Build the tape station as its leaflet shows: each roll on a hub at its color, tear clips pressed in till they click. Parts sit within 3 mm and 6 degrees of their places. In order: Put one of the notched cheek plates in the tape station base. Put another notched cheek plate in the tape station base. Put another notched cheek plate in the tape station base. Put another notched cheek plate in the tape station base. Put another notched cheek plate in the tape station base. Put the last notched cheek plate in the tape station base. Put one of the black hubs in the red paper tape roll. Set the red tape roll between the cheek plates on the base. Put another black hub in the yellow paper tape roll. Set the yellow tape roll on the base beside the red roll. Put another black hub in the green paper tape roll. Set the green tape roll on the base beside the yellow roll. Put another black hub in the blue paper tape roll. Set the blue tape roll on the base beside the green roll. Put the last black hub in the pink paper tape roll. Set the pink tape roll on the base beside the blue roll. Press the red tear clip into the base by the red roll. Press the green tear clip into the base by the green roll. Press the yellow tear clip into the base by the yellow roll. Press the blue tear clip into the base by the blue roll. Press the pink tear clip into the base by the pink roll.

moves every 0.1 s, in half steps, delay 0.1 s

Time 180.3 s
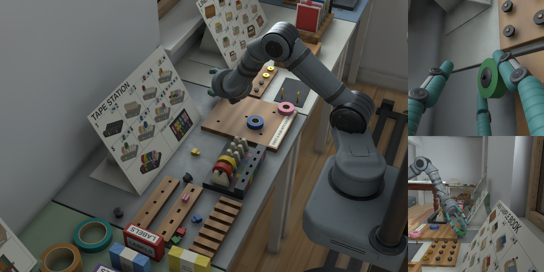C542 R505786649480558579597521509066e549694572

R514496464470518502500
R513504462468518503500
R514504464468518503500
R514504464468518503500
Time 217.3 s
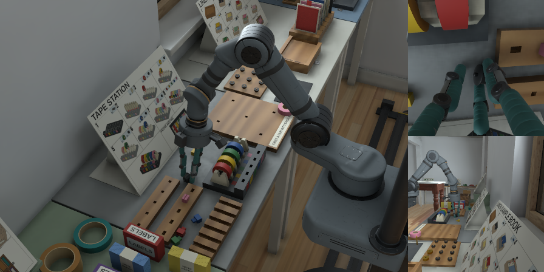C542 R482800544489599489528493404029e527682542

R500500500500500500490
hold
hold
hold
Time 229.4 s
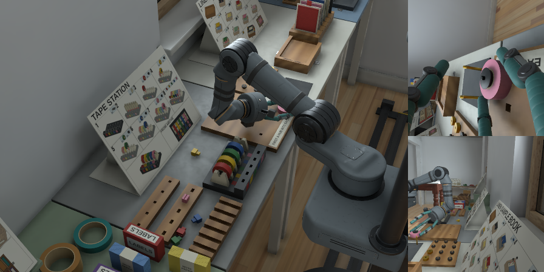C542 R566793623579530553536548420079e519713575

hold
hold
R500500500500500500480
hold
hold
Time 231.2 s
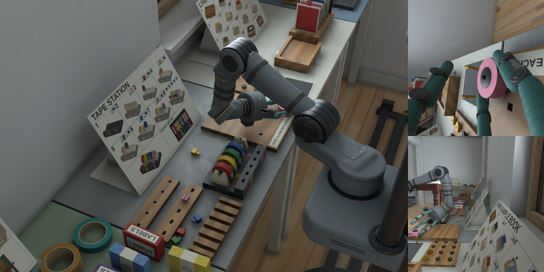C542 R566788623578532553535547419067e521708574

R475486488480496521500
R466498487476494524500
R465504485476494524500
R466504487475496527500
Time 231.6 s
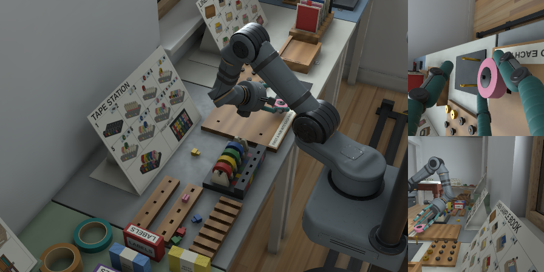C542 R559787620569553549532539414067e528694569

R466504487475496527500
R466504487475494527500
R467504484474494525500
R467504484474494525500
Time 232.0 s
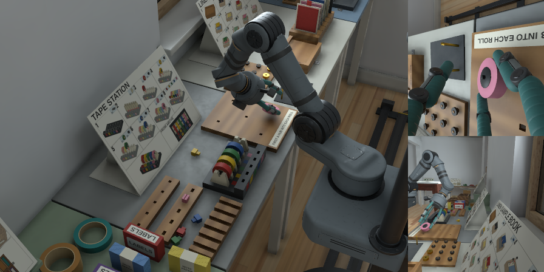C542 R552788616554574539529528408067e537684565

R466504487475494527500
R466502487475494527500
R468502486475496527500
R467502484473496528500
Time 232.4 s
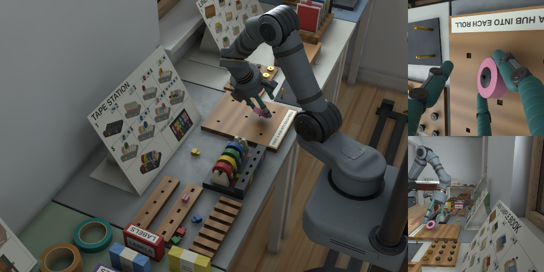C542 R544788613536590526529516406067e546679564

R465502485472494527500
R465504485474494525500
R466504482475494527500
R467502484473494528500
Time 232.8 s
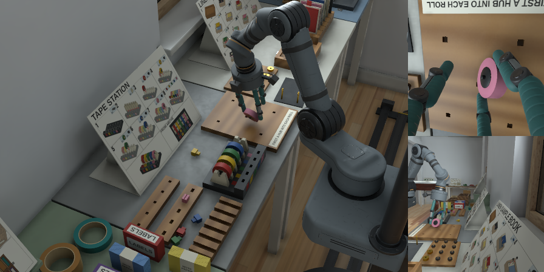C542 R535789609514599507532502405067e553678567

R467500484473494528500
R466502482473494528500
R466502482472494527500
R466500482472494527500
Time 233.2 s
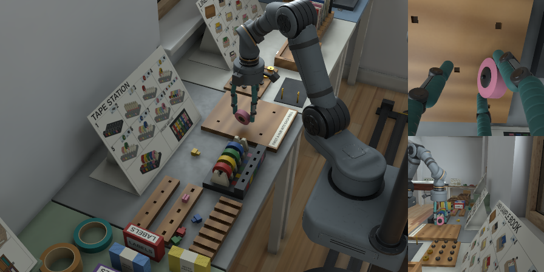C542 R527788605494599487538491408067e558680574

R469502483475496527500
R476512487482496520500
R484520491489498512500
R492516496495500506500
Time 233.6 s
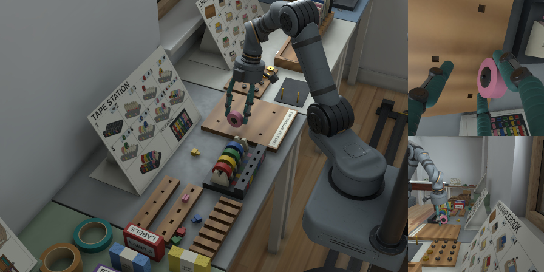C542 R522791603482595476542485410067e560684581

hold
R502500499498500501500
hold
hold
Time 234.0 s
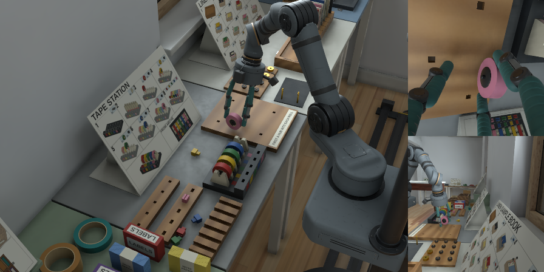C542 R522791603481595475542485410067e560685582

R499506498
R499510498502498499500
R499512498
R499510498
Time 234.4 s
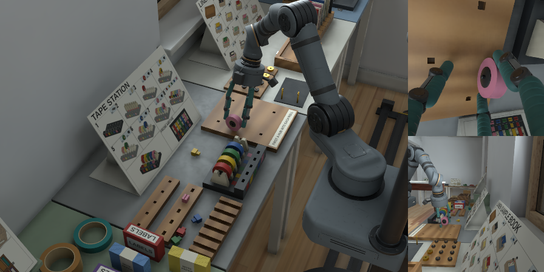C542 R522793603482595475543485411067e559685582

R500504500
R500500500500502500510
R500500500500502500508
hold
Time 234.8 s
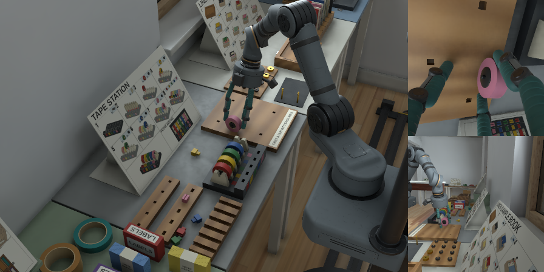C542 R522794603482595476542485410073e559685582

hold
R500500500502500499500
R500500500508500494500
R500498500517500486500
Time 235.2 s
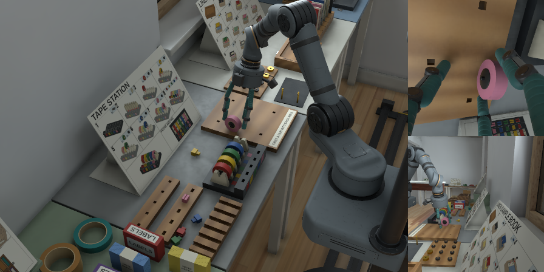C542 R522794603483596478542487410075e558685581

R499494498523500481500
R499494498525498480500
R499494498527498479500
R499494498527500479500
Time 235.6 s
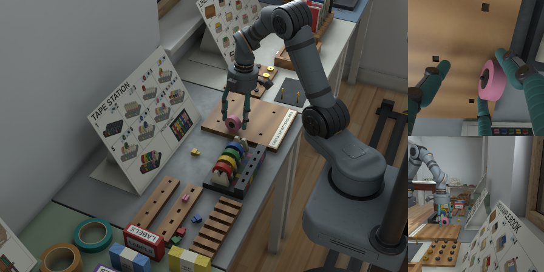C542 R522793603499600499541499409075e552680571

R499494498528500481500
R499494498528500481500
R499494498522500482500
R500496500517500486500
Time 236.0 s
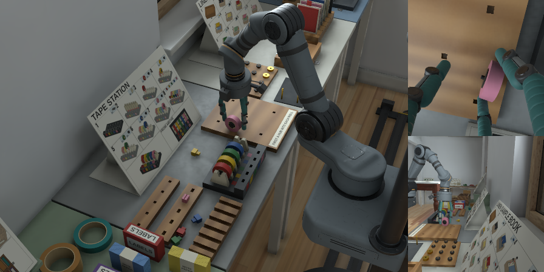C542 R522791602512598517541510410075e545678562

hold
R500500500503500498500
hold
hold
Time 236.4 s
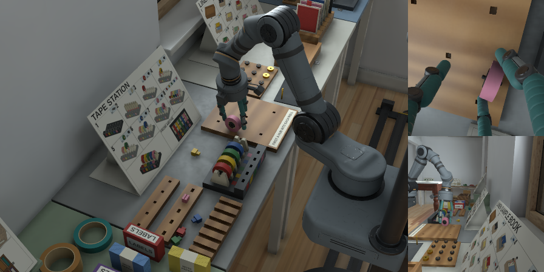C542 R522791602514597520541512410075e543678560

hold
R500500500500500500484
hold
hold
hold
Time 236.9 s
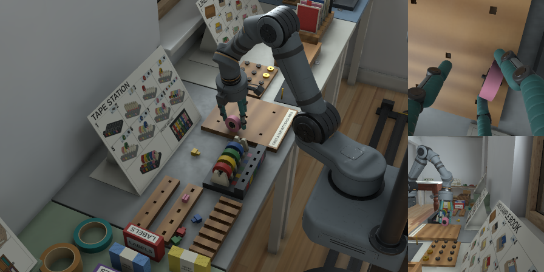C542 R522791602514597520541512410067e543678560

hold
hold
hold
R500500500500500500490
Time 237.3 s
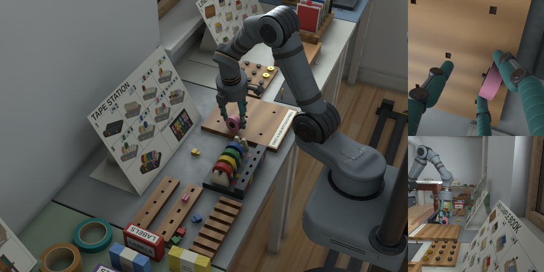C542 R522791602514597520541512410066e543678560

hold
hold
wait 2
R500480500
R501456497
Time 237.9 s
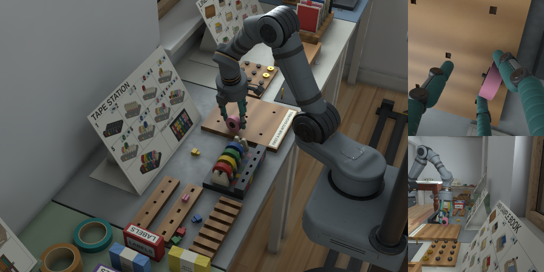C542 R522790602514597520542512410066e544678559

R503434486500498500500
R503426469500494500500
R502444440499488498500
R502472416499482498500
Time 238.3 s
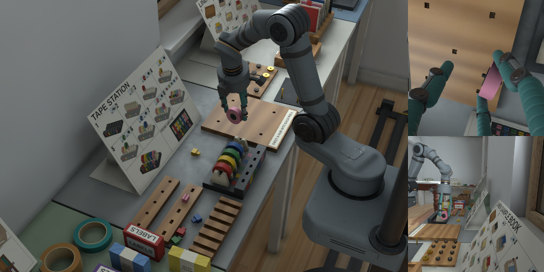C542 R522777597513597521545513412066e552672549

R503492406499480498500
R504500407499480498500
R505512433499486498500
R503522462497492499500
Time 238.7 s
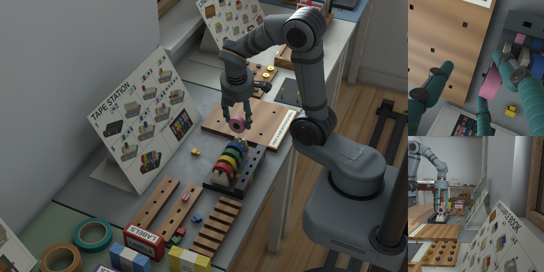C542 R523775578510597523557514419066e557668537

R499518484
hold
hold
hold
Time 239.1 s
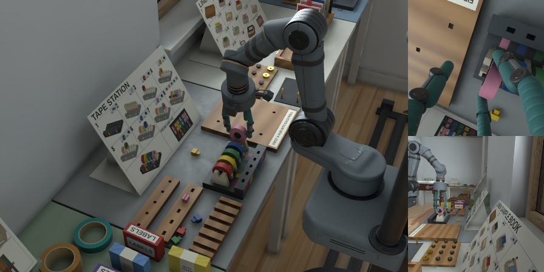C542 R523778575510597522559512420066e557669537

R500500500502496499500
R500500500502492499500
R499504498
R500508500
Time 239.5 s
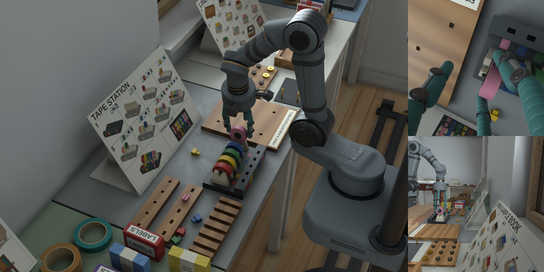C542 R523778574509597523562513422066e557668537

R498514501
R500518500
R500522500
R500526500
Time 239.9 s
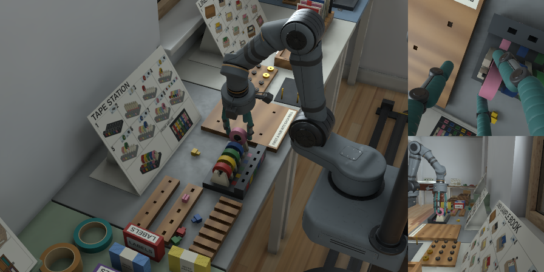C542 R523781575509597523562512422066e554669538

R500526500
R499524498
R499518498
R502514499
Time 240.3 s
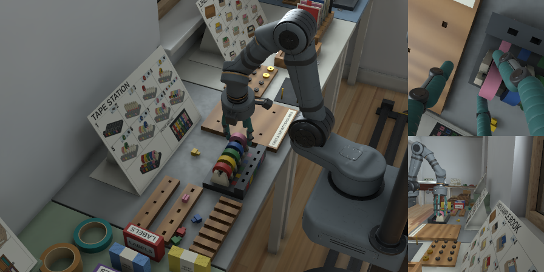C542 R523787574509597523562513422066e550670540

R502508499
hold
hold
R501500502500500500510
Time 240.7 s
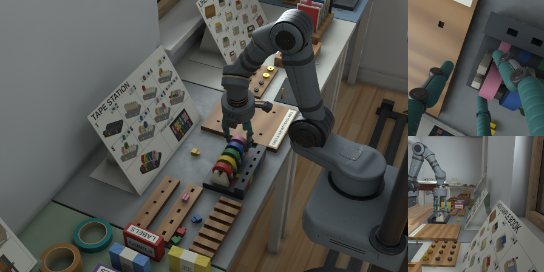C542 R523788574509597523562513422066e549671540

R502498503500500500509
hold
R498496501
R498480501
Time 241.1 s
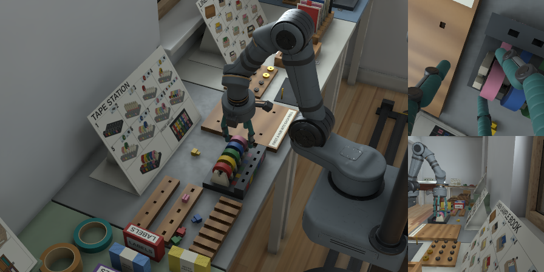C542 R524788575509597523562513422075e550670540

R497462495499498498495
R487458470499492496500
R470468443498484494500
R456484423497478492500
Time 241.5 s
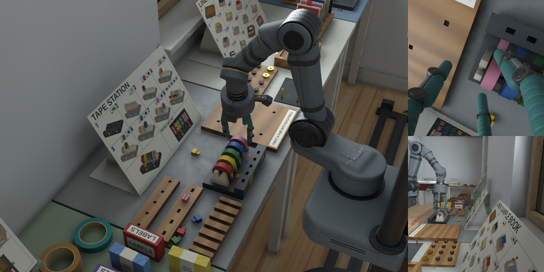C542 R521780571510597523565511425070e553669535

R451496412496474491500
R450500408496474491500
R452500409496474491500
R452500409494474492500
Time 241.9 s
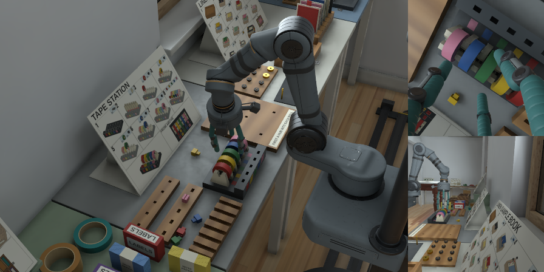C542 R511779551512597523579505439070e545670526

R452502409494474492500
R452502409494474492500
R450500408495472493500
R450500411495472493500
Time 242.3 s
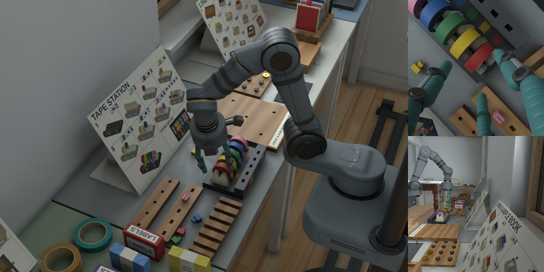C542 R500779531514596522590497457070e535672516

R452500409494474492500
R450502411494474492500
R451506412495474493500
R457528420497478495500
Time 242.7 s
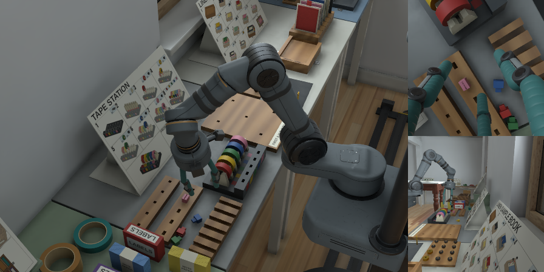C542 R488779508516596522597489479070e525677504

R464548435497482495500
R479554463496488498500
R492548489
R500526500
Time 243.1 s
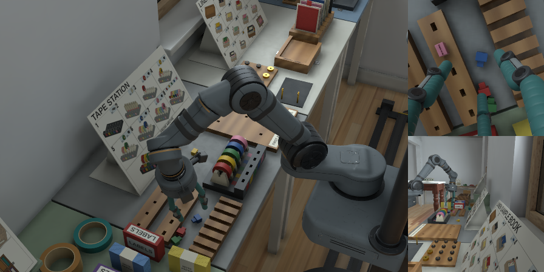C542 R483790498517596523598486488070e515684497

hold
hold
hold
hold
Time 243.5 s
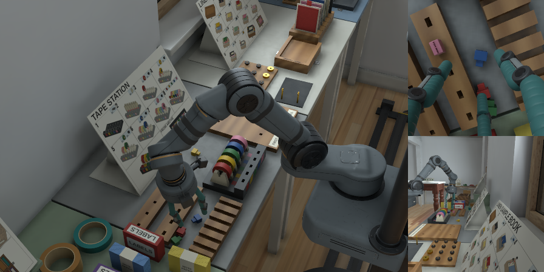C542 R483791499516596522598487488070e515684497

R498512501
R498522501
R501522502
R500518500
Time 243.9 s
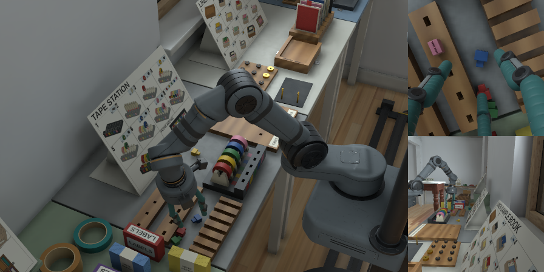C542 R483794499516596522598486488070e514685497

R500512500500500500500
R502510499
R506508498
R513506498
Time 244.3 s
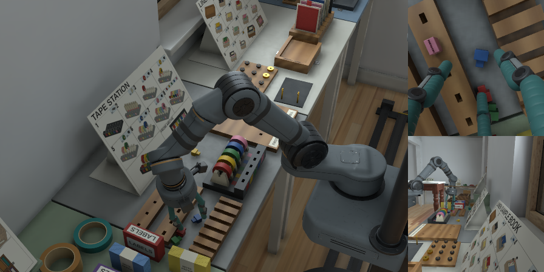C542 R483796498515596521598487488070e513686496

R517506496
R518504495
R517504493
R514502495
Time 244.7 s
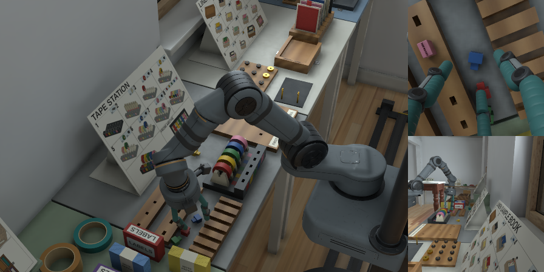C542 R486797497515596522598487488069e515685496

R508502497
hold
R500496500
R500490500
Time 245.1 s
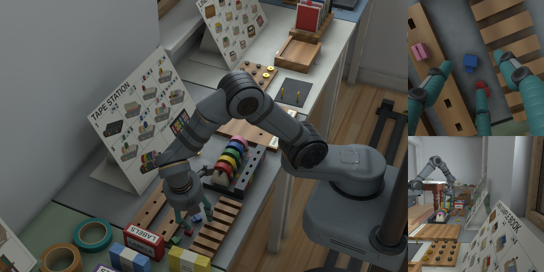C542 R487797497516596522598487488069e515684495

R500476500
R500466500
R500476500
R500492500
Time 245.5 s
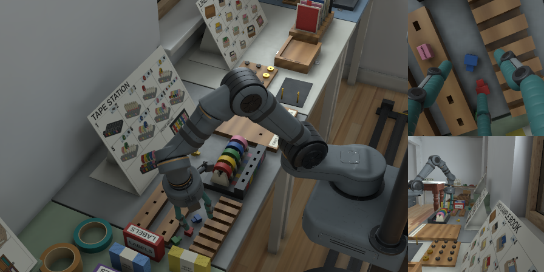C542 R487791497516596522598487488070e518682496

hold
hold
R499496498503506501465
R498492497504514502500
